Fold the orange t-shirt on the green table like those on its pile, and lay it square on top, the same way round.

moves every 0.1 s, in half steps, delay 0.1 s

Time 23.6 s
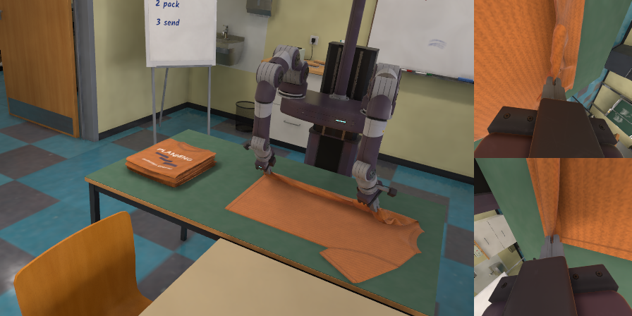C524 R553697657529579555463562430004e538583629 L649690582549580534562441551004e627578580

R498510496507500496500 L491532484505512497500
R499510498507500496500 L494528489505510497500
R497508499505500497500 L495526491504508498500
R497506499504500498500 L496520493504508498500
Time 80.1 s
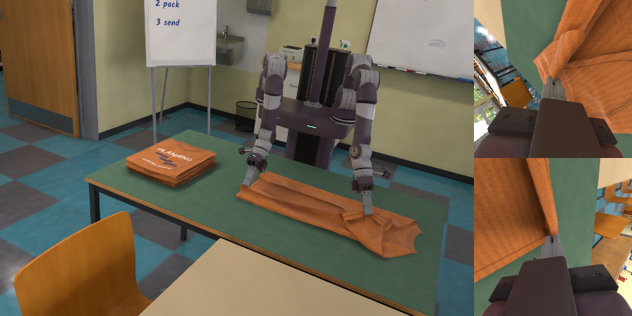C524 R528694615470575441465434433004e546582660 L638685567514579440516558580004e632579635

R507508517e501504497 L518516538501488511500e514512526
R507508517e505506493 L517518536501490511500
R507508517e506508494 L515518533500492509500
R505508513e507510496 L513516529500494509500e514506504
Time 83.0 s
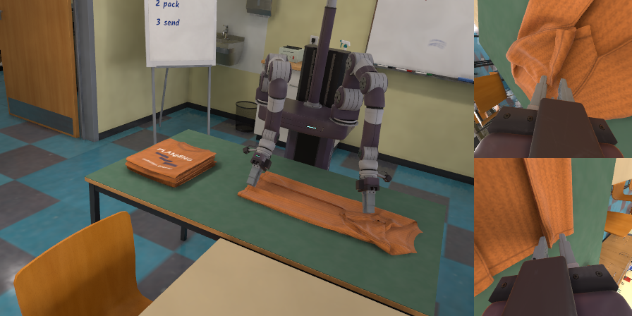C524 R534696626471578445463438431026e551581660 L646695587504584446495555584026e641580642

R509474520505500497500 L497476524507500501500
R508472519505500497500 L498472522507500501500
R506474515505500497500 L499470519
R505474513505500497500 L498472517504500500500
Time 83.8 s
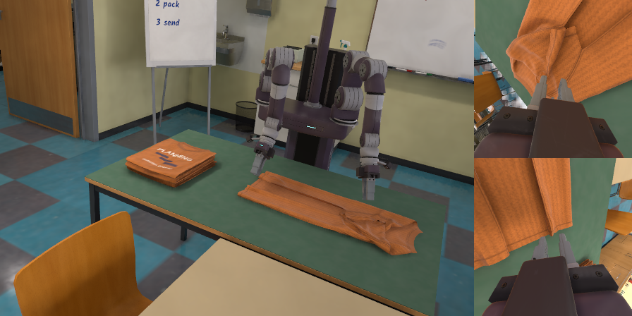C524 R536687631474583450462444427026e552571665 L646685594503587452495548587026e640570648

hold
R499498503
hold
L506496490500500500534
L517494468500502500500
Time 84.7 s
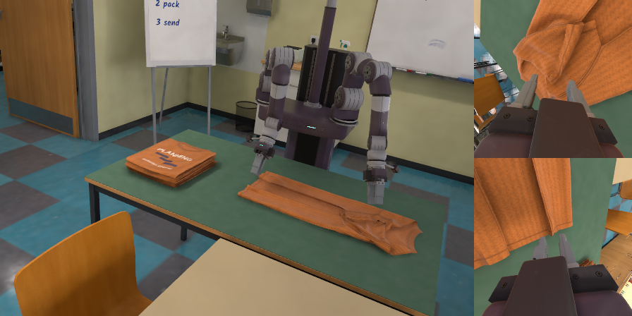C524 R536687631474583450461444427026e552571665 L650685583502587451497549587060e643571641

L535496429496506500500
L534500427496508500500
L533504430496508500500
L529508435496508500500
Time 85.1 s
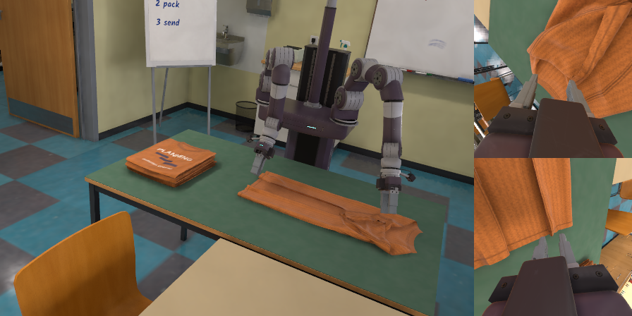C524 R536687631474583450461444427026e552571665 L658685567499586450502550586060e650573628

L523512442496508500500
R499498503 L520514448496508500500
L515518456496508500500
L511522465496508500500
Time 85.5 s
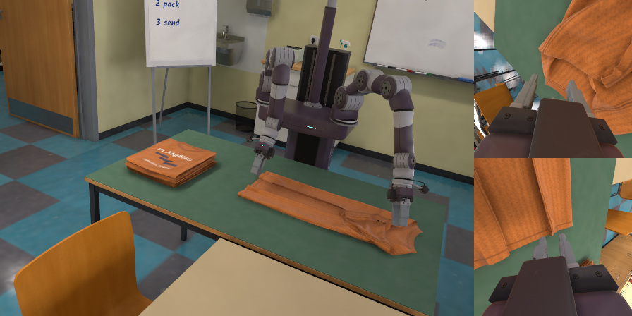C524 R536687631474583450461444427026e552571665 L663688554495585448507552585060e655580619

L507524471496506500500
L504524478497506499500
L501520481497506499500
L500520487
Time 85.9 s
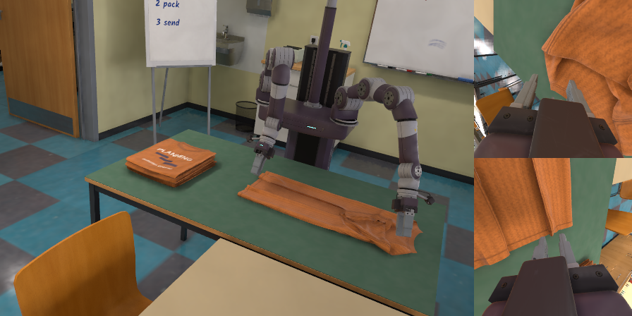C524 R536687631474583450461444427026e552571665 L665695546492585447513553584060e658589614

L499514494497502499500
hold
hold
hold
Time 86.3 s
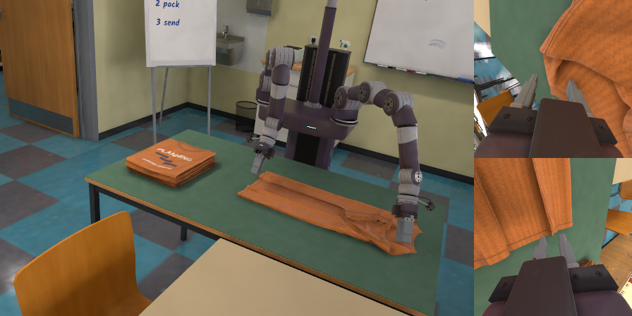C524 R536687631474583450461444427026e552571665 L665698545491584446514554583060e658592614

hold
L498490501
L497482499
L494478494
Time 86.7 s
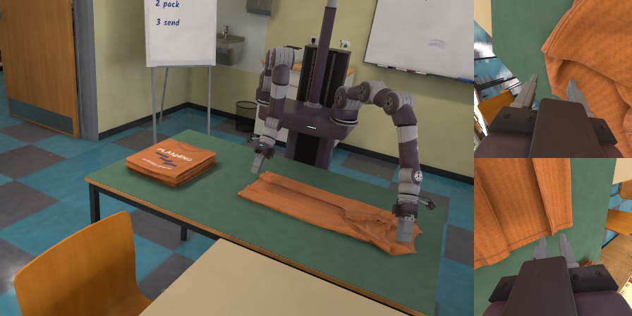C524 R536687631474583450461444427026e552571665 L665696544491584446514554583060e658591614

L492478489
L486482483
L482486475498500501500
L482490471
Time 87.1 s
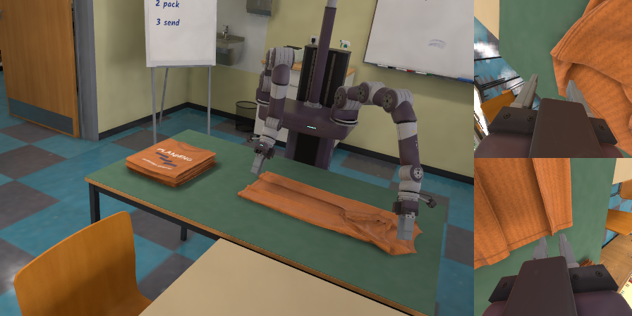C524 R536687631474583450461444427026e552571665 L663693541491584446514555583060e656589613

L480494467
L481502469
L485506472
L486510478
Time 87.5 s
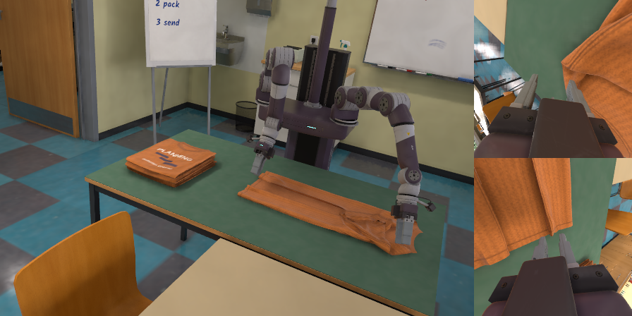C524 R536687631474583450461444427026e552571665 L659693533491584446513555583060e653594610

L490514485
L495514491
L496514497
L497508499
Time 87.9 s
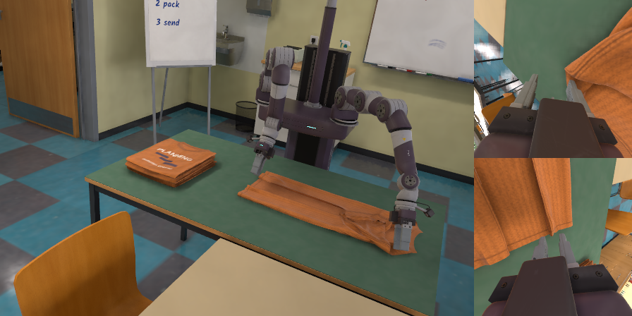C524 R536687631474583450461444427026e552570665 L657697530491584446513555583060e652599609

hold
L499496503
hold
hold
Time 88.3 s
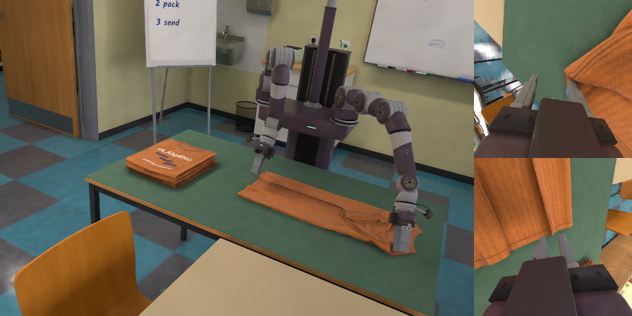C524 R536687631474583450461444427026e552571665 L657698530491583446513555582060e652599609

hold
L499498503
hold
L499500503
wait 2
L501498502
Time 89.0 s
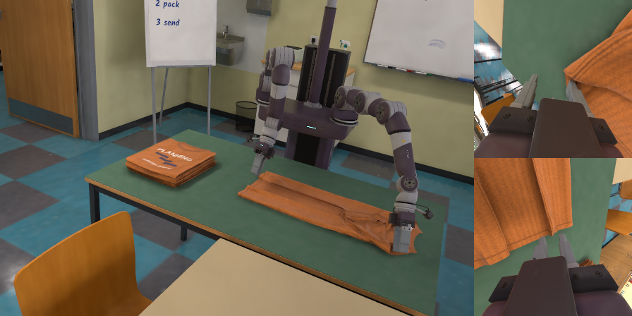C524 R536687631474583450461444427026e552571665 L657698530491583446513555582060e652600609

L504500500
L508500498
L510498497
L512498496
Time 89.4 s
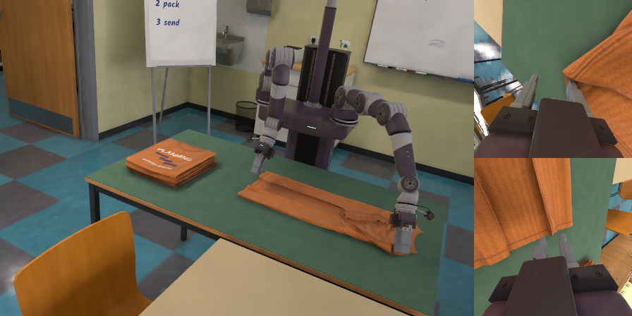C524 R536687631474583450461444427026e552571665 L658699529491583446514555582060e652601609

L512498496
L511498494
L511498494
L511498494
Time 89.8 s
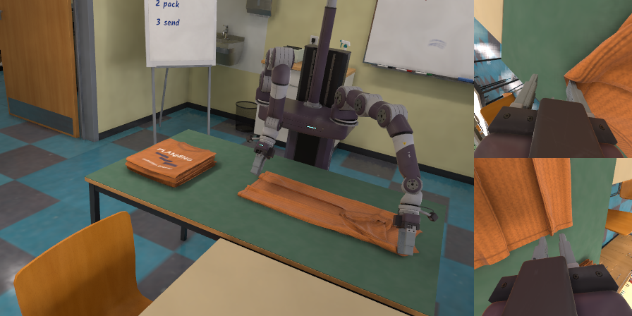C524 R536687631474583450461444427026e552571665 L661699528491584446513555582060e654603609

L509498495
L507498496
L506498499
L504498500
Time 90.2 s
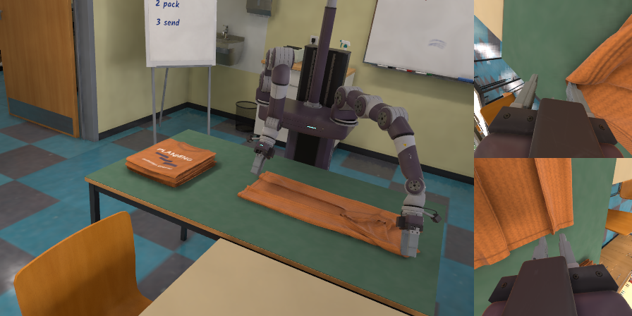C524 R536687631474583450461444427026e552571665 L663699526491584446513555582060e655605609

hold
hold
hold
L502488504498496501503
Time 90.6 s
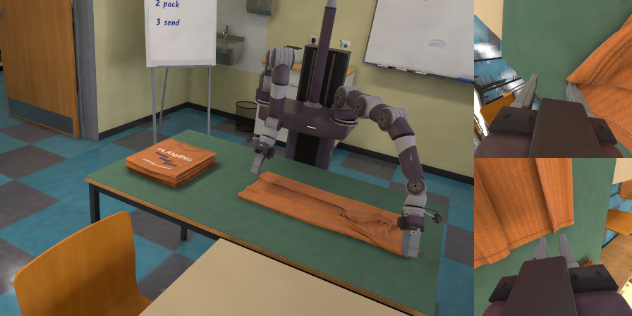C524 R536687631474583450461444427026e552571665 L663699526491584446513555582060e655606609

L505480502496492502500
L505476502496490502500
L505474504496490502500
L505472504496490502500
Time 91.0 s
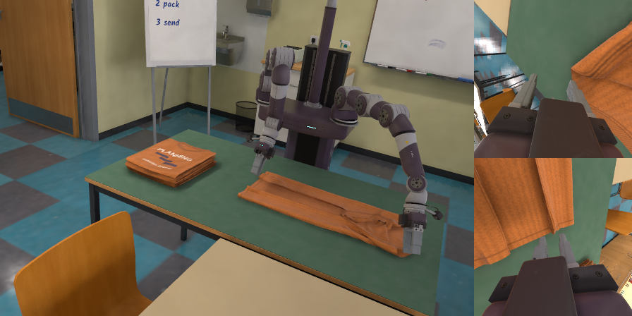C524 R536687631474583450461444427026e552571665 L664695526493582444508557582063e655602609

L505472504496488502500
L502472508496488502500
L501472511496488502500
L500472513497486504500
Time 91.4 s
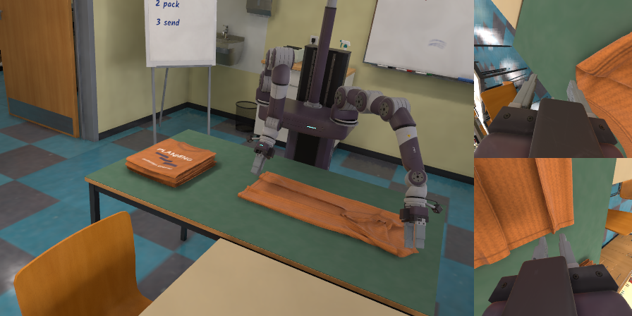C524 R536687631474583450461444427026e552571665 L665689526497581441500559581063e654596610

L497474515498484505500
L493474520497484506500
L489476526498482508500
L485478531498480510500
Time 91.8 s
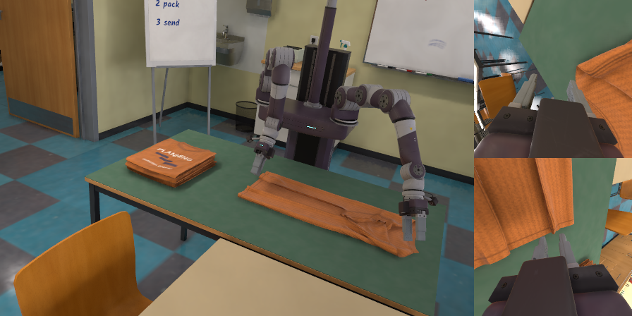C524 R536687631474583450461444427026e552571665 L665684529501579439487560579063e653589611

L480482535500478513500
L476486540500476516500
L473488542501476518500
L470492546501476520500
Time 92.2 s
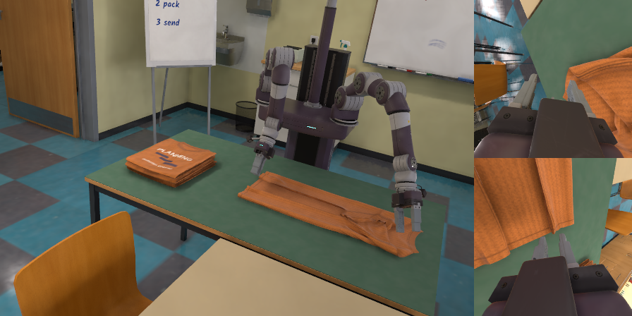C524 R536687631474583450461444427026e552571665 L660680538503579439465558574063e649582618

L467496549502474521500
L466498550505472522500
L464500551505470522500
L465502548507470521500
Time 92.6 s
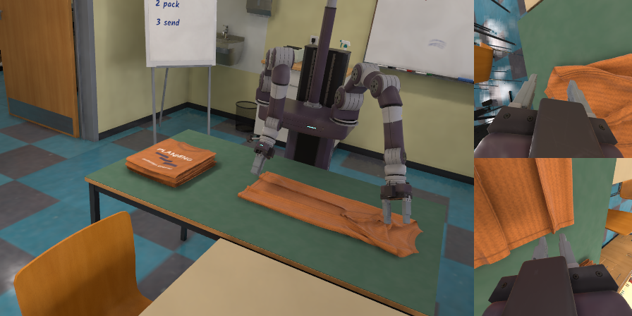C524 R536687631474583450461444427026e552571665 L653680548503581442441548565063e644579625

L466506548510472522500
L467510545510472522500
L471512543510470519500
L476514540513472516500
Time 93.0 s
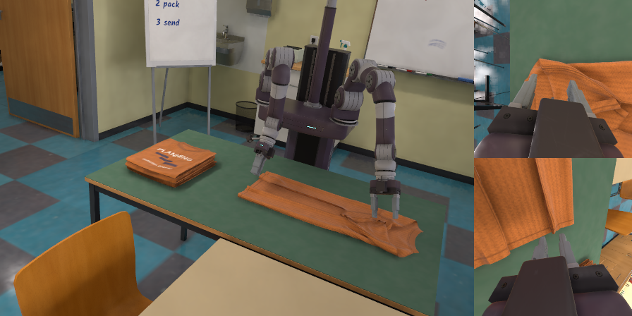C524 R536687631474583450461444427026e552571665 L648682556502585448424535554063e642576627

L479516536515474515500
L482518530516476512500
L486518525517476511500
L491520521516476509500
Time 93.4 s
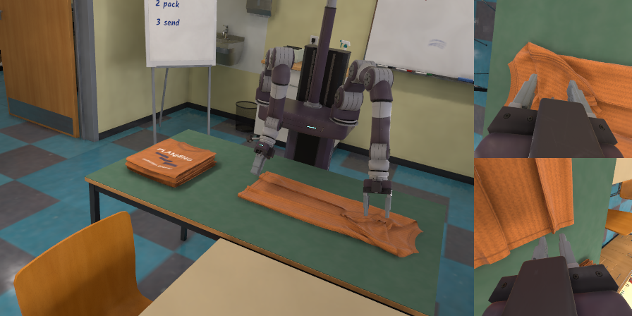C524 R536687631474583450461444427026e552571665 L643686564503592460410520539063e639573623

L496522518518478508500
L500520516519480506500
L500522516519482506500
L500518509517482507500
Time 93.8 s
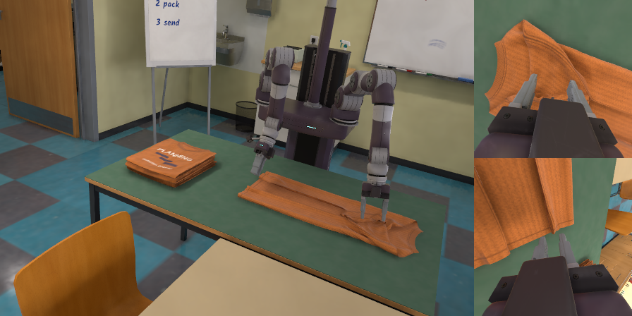C524 R536687631474583450461444427026e552571665 L643691567504596472405512527063e638574617

L501518506517482507500
L503518505518482504500
L503518505518484504500
L505516504515484503500
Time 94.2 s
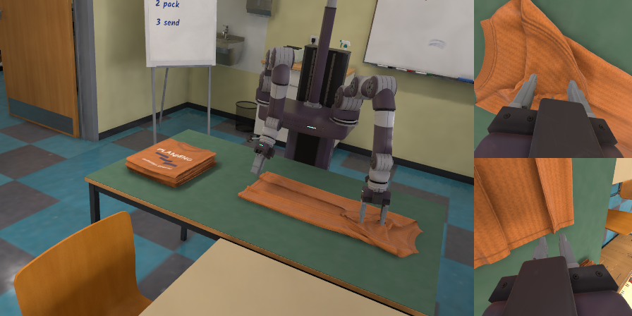C524 R536687631474583450461444427026e552571665 L643696568503599487401505515063e639579613

L505516504514484504500
L505516504512486505500
L505514504511488503500
L502506504507492501500
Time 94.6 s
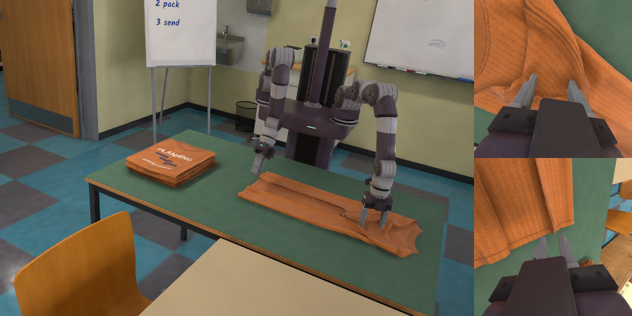C524 R536687631474583450461444427026e552570665 L645700569500600499400500503063e641586611

L499500503503498501497
L499498503498500501509
hold
L499498503500500500500
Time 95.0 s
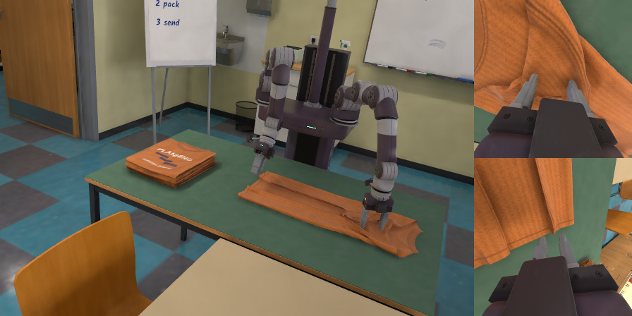C524 R536687631474583450461444427026e552571665 L645701569500600500400500502062e641587610

L498498501
hold
hold
hold
L500498513
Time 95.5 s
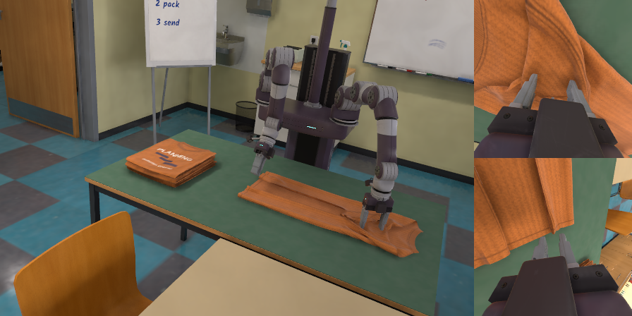C524 R536687631474583450461444427026e552571665 L645701569500600500400500502062e641587610

L499498523
L499496528
L499496528
L500498530
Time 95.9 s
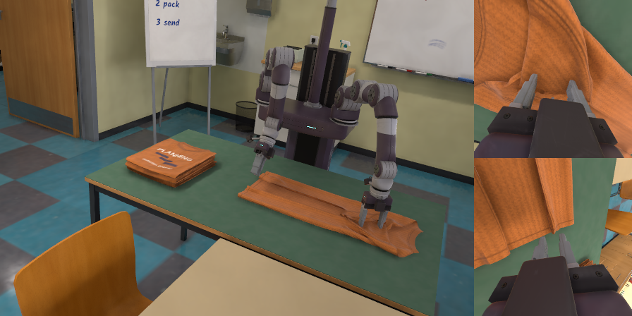C524 R536687631474583450461444427026e552571665 L645701573500600500400500502062e641585611

L500498530
L500498530
L500496530
L500498530
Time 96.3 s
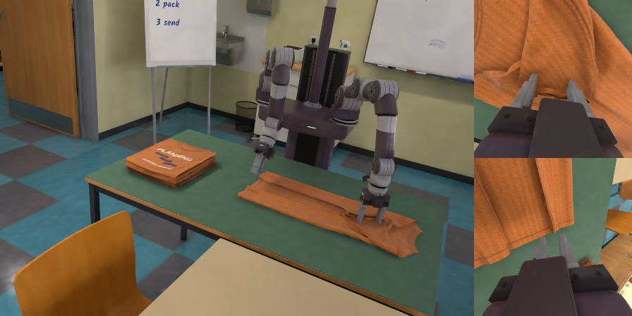C524 R536687631474583450461444427026e552571665 L645701579500600500400500502062e641581613

L500498525
L500498525
L499498523
L500496521
